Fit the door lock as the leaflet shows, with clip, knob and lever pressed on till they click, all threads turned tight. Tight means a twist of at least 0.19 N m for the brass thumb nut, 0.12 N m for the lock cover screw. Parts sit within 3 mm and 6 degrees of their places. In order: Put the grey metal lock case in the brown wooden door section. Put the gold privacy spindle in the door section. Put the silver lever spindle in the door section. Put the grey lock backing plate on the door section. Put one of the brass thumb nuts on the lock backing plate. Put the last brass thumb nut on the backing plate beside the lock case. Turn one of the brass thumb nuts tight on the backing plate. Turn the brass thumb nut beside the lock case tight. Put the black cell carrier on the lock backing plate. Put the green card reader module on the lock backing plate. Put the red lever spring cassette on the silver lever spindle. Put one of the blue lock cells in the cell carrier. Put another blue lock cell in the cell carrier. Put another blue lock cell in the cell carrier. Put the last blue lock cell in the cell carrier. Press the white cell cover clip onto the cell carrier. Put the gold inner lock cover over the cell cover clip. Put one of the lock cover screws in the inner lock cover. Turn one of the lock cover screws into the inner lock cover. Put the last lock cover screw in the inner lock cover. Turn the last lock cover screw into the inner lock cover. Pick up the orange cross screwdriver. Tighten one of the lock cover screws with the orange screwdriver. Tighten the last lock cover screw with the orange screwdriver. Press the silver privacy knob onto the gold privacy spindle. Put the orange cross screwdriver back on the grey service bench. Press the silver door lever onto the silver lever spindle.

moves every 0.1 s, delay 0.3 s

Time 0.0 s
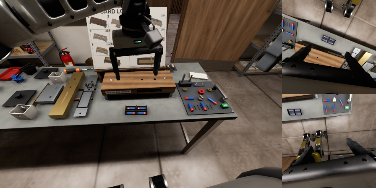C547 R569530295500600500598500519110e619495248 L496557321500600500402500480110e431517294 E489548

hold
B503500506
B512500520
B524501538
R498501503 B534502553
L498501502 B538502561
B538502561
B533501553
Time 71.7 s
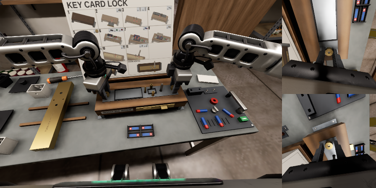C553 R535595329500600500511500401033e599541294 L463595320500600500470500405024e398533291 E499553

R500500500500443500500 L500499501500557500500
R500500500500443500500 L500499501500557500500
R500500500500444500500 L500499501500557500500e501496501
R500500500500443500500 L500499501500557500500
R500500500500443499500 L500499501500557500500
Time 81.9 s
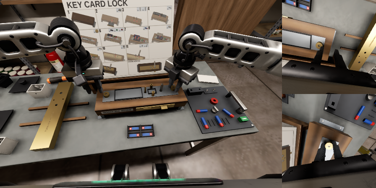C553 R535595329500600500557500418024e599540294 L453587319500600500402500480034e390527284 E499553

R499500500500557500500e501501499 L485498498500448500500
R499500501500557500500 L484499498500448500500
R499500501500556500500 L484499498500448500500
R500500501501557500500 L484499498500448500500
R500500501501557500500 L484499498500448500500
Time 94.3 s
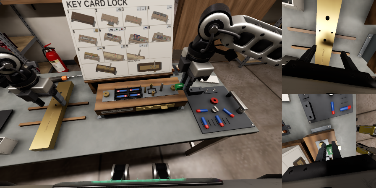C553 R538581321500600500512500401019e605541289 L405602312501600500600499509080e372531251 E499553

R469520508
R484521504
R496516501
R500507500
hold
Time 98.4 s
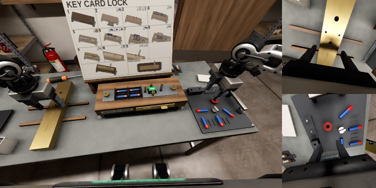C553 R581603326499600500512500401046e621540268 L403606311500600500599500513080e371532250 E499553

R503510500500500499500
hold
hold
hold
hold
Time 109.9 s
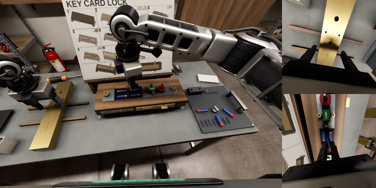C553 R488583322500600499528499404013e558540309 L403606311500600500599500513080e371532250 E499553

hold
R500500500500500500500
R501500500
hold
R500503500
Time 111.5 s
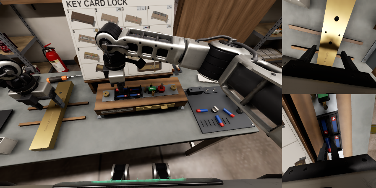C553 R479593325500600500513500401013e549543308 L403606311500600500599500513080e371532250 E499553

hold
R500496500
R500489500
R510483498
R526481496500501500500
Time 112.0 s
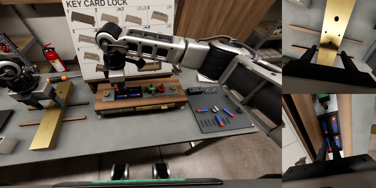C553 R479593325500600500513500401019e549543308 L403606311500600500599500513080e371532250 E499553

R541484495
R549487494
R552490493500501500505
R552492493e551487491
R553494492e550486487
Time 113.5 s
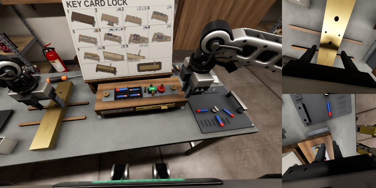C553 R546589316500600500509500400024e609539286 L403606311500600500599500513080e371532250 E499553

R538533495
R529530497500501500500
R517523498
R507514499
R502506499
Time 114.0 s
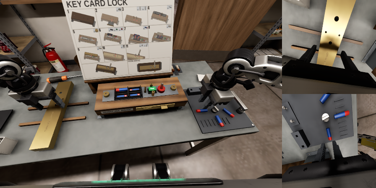C553 R568605313500600500508500400024e621540267 L403606311500600500599500513080e371532250 E499553

hold
R500500500
hold
R500503500
R499508500
R499513499
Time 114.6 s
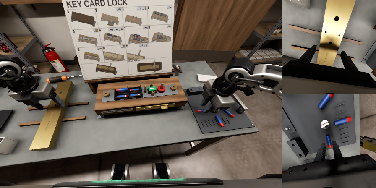C553 R571611313500600500507500400024e623541264 L403606311500600500599500513080e371532250 E499553

R500514499
R500510500
R500504500
hold
R500500500500500500476
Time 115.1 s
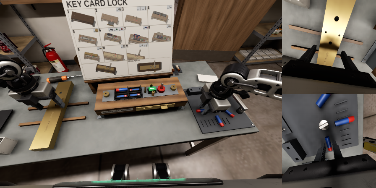C553 R571616312500600500507500400024e622542265 L403606311500600500599500513080e371532250 E499553

hold
hold
hold
hold
hold
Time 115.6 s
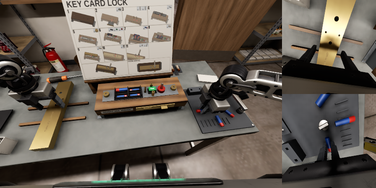C553 R571616312500600500507500400013e622543265 L403606311500600500599500513080e371532250 E499553

R500492500
R498482501
R492467502
R485458502
R475456504500499500500
R466460506
R458467508
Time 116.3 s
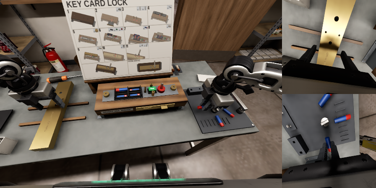C553 R568606313500600500507500400013e622541265 L403606311500600500599500513080e371532250 E499553

R453474509500499499500
R450479510e466497543
R449481509500499500500
R449482509
R449483509500499501500
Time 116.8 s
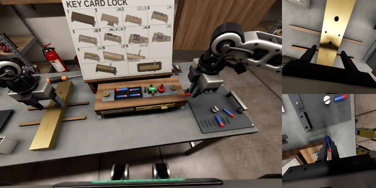C553 R548588317500600500509500400013e613540281 L403606311500600500599500513080e371532250 E499553

R448488510
R446494510500498500500
R446500510
R446504510
R450510510501499501500
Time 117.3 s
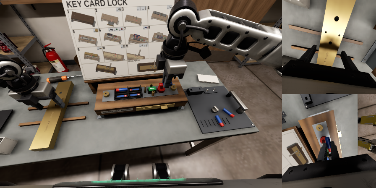C553 R520580322500600500510500401013e591537300 L403606311500600500599500513080e371532250 E499553

R456515509
R472518506
R488518502
R497512501
hold
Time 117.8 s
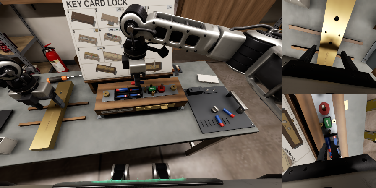C553 R494584326501600500512500401013e565538308 L403606311500600500599500513080e371532250 E499553

hold
hold
R501503500
R500505500500499500500
R500507501
R500508501
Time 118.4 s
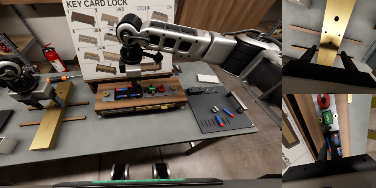C553 R492588327500600500512500401013e562540308 L403606311500600500599500513080e371532250 E499553

R500509500
R500507499
R500504500
hold
hold
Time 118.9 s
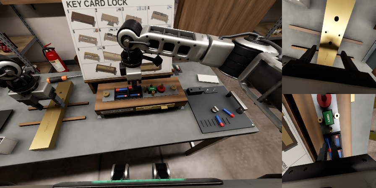C553 R492591327500600500513500401013e562542308 L403606311500600500599500513080e371532250 E499553

hold
R500501500500500500510
R500501500500500500506
hold
hold
R500496500
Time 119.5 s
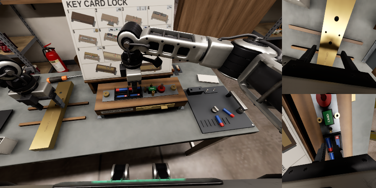C553 R492593327500600500513500401023e562542308 L403606311500600500599500513080e371532250 E499553

R501489500
R509480498500504500500
R523475493500512500500
R537476489500518500500
R547484487500522500500
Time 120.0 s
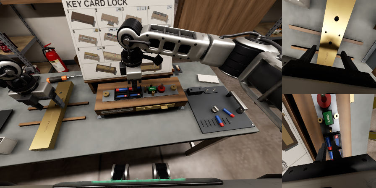C553 R493590327500600500513500401019e562541308 L403606311500600500599500513080e371532250 E499553

R551492485499524500505
R553497484499525500500
R553502485499526500500
R552509485500525500500
R550516485499524499500
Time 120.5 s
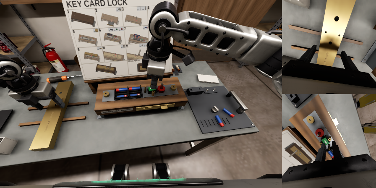C553 R515581320499600500476500403024e581538304 L403606311500600500599500513080e371532250 E499553

R549519485499524499500
R549520486499524500500
R549520486500523500500
R549521486500523499500
R548522486500523499500
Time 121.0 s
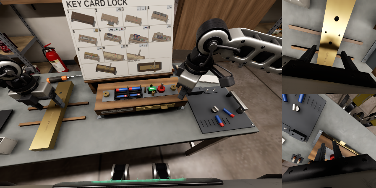C553 R542587312500600500436500424024e606541288 L403606311500600500599500513080e371532250 E499553

R547523486500523500500
R547523486500523500500
R547523487500522500500
R545523488500521500500
R537520489500518500500
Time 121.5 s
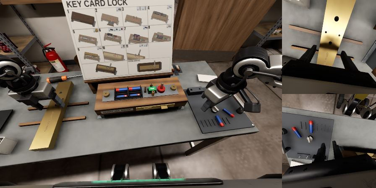C553 R568599305500600500409500458024e623539263 L403606311500600500599500513080e371532250 E499553

R523517493500511500500
R510511497500505500500
R504505500
R501501500
hold
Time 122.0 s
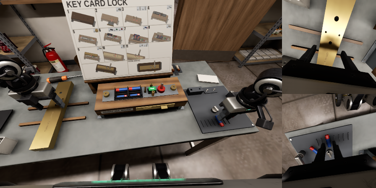C553 R586610300499600500401499486024e629533246 L403606311500600500599500513080e371532250 E499553

hold
hold
R499506500
R499511500
R499514500
R500512500
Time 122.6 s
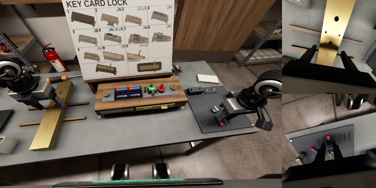C553 R586611300500600500401500487024e629533245 L403606311500600500599500513080e371532250 E499553

R500508500
hold
hold
R500499500500501500476
hold
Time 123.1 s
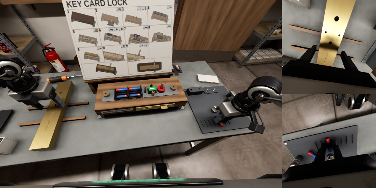C553 R586616300500600500401500487024e628535247 L403606311500600500599500513080e371532250 E499553

R500500500500500500500
hold
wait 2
R499492500
R496484501500498500500
R484477503500493500500
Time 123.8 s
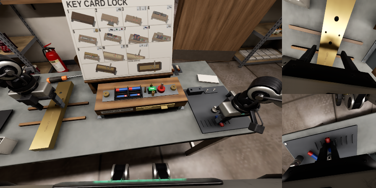C553 R586616300500600500401500488013e628535247 L403606311500600500599500513080e371532250 E499553

R469474505500487500500
R459473507500483499500
R456474508500481500500e488510537
R455474508499481500500e486507541
R454474507500481500500
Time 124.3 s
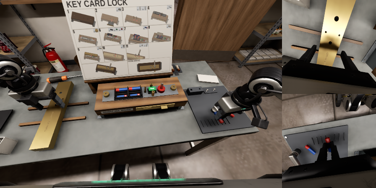C553 R579607301500600500403500478013e628536250 L403606311500600500599500513080e371532250 E499553

R453477507500480500500
R452480508500479500500
R451484509499479500500
R449489509500479500500
R448491509500479501500
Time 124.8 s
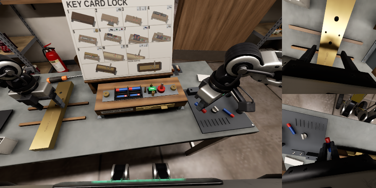C553 R555594305500600500417500445013e619540272 L403606312500600500599500513080e371532250 E499553

R448491509500478501500
R449492509500478500500
R449493509501478500500
R448496509501478501500
R448498509500478501500
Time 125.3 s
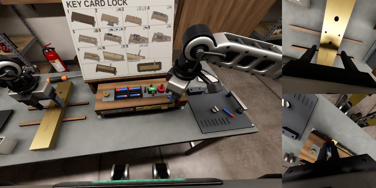C553 R528587310500600499445500417013e597543295 L403606311500600500599500513080e371532250 E499553

R448501509500478500500
R448502509500478500500
R449502508501479501500
R454502508501481501500
R468505506500486501500
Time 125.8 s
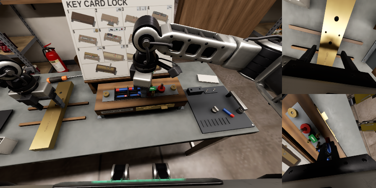C553 R500585314501600499483499401013e571542307 L403606311500600500599500513080e371532250 E499553

R482508504500492501500
R493506502
L500500500
hold
hold
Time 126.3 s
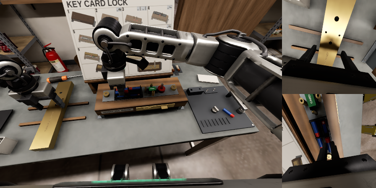C553 R480588318500600500512499401013e551541309 L403606311500600500599500513080e372532250 E499553

R500503500
R501506500
R501508500
R500508500
R500508500
R500507500
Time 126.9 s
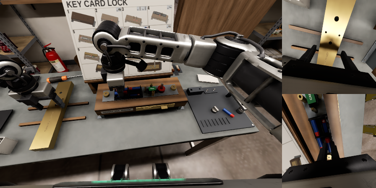C553 R480589318500600500513500401013e551541308 L403606311500600500599500513080e371532250 E499553

hold
R500501501
hold
hold
R500501500500500500510
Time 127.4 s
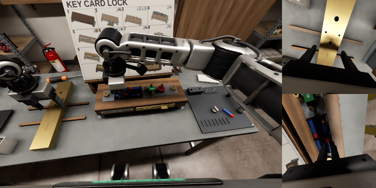C553 R480593318500600500513500401013e551543308 L403606312500600500599500513080e371532250 E499553

R500501500500500500506
hold
hold
R500499500
R500493500
R503485500500501500500
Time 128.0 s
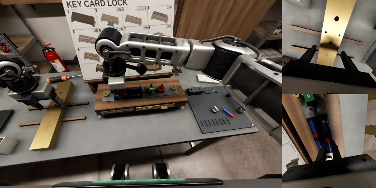C553 R480593318500600500513500401018e551543308 L403606311500600500599500513080e371532250 E499553

R518481498500504500500
R534481497500508500500
R546485497500512500500
R551490497500513500505
R553496496500514500500
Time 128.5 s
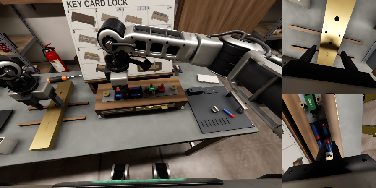C553 R485587317500600500509500400019e554541309 L403606312500600500599500513080e372532250 E499553

R553502496499514499500
R553507496499513499500
R553510496499513500500
R553511496500513500500
R552511497500513499500
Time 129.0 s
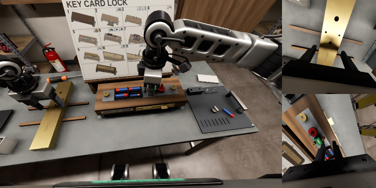C553 R512584316500600500484500401024e579540305 L403606311500600500599500513080e371532250 E499553

R552511497499513499500
R552512496499513500500
R552512496500513500500
R552513497500513500500
R551514497500513500500
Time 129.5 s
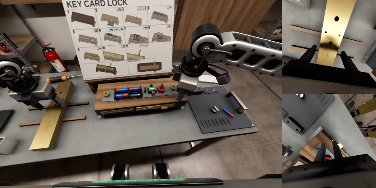C553 R540590314500600500461500408024e605542289 L403606311500600500599500513080e371532250 E499553

R551515496500513499500
R551516496500513499500
R551517497500513500500
R551517497500513500500
R550516496500513500500
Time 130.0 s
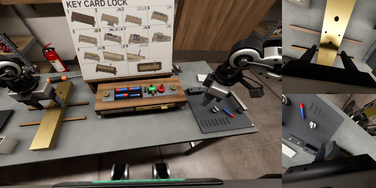C553 R568597312500600500440500420024e621539267 L403606311500600500599500513080e371532250 E499553

R549516496500512500500
R545516497500511499500
R531515498500508499500
R516513499500505500500
R506508500
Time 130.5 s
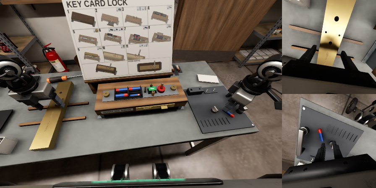C553 R594606310500600500423500436024e628534250 L403606312500600500599500513080e371532250 E499553

hold
R500500500
hold
R500501500
R500506500
R499511500
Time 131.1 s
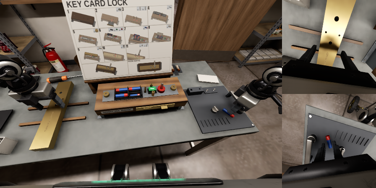C553 R601611309500600500419500441024e629533247 L403606311500600500599500513080e371532250 E499553

R499513500
R500512500
R500508500
hold
hold
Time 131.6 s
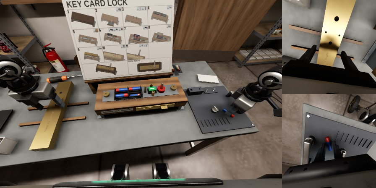C553 R601615309500600500419500441024e628535248 L403606311500600500599500513080e371532250 E499553

R500499500501500500476
hold
R500500500500500500500
hold
hold
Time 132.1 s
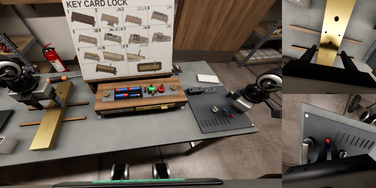C553 R601616309500600500419500441013e628535248 L403606311500600500599500513080e371532250 E499553

hold
R500492501
R497483501500499500500
R484474501500495500500
R469471502500491500500
R458473504500488500500
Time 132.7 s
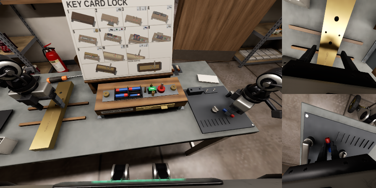C553 R601615310500600500419500441013e628535248 L403606311500600500599500513080e371532250 E499553

R453478505499487500500e493507527
R450481505499486500500e490508533
R449482505500485500500e488507535
R449483504500485500500
R449482504500486500500
